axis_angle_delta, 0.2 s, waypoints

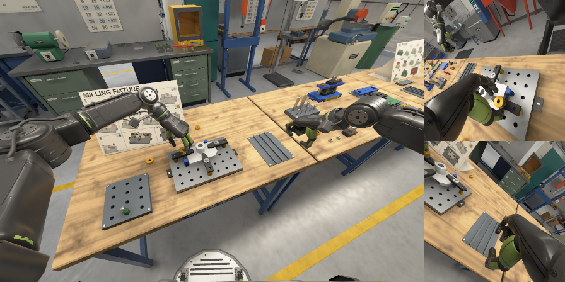R 492 -334 165, 0 0 -100, 91 42 0, 21, tips 16 21 106, 17 72 108, 6 44 74, -10 40 66, -21 39 60. L 516 124 115, 0 1 -100, 35 94 1, 39, tips 15 -20 124, 24 -74 125, 6 -74 125, -10 -40 65, -21 -38 58. Base. Head -1 46. Camera 105 -4 573, 69 -1 -72, -2 -100 0

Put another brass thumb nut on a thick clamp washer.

right position: 0.0 0.1 0.0; rotation: -0.98 -0.19 0.00 0.1; gripper: 2.1; thumb: 0.0 0.0 0.1; middle: 0.0 0.0 0.0; little: 0.0 0.0 0.0
left position: -0.3 2.6 1.5; rotation: -0.03 0.00 1.00 15.5; thumb: 0.0 0.0 0.0; index: 0.0 0.0 0.0; middle: -0.1 0.0 0.0; ring: 0.0 0.0 0.0; little: 0.0 0.0 0.0
base: 0.0 0.0 0.0
